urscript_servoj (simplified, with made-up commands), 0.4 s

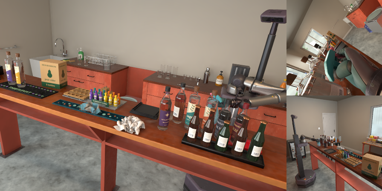R joints -74 94 -72 131 -15 15 -144, 436 -170 188, 82 -58 0, -57 -81 -9, 17, tips 17 33 121, 22 67 123, 5 64 122, -13 72 121, -27 76 108. Torso joints 858. Base. Camera 1803 -171 674, -88 -32 -35, -37 93 9
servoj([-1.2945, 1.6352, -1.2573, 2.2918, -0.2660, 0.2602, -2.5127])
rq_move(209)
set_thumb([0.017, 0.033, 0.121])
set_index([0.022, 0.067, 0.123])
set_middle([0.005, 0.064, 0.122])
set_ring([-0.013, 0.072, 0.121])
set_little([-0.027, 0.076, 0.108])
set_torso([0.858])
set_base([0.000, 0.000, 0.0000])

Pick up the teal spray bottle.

servoj([-1.2930, 1.6718, -1.2167, 2.2701, -0.2350, 0.2679, -2.4646])
rq_move(253)
set_thumb([0.018, 0.042, 0.119])
set_index([0.021, 0.064, 0.122])
set_middle([0.005, 0.060, 0.120])
set_little([-0.027, 0.075, 0.108])
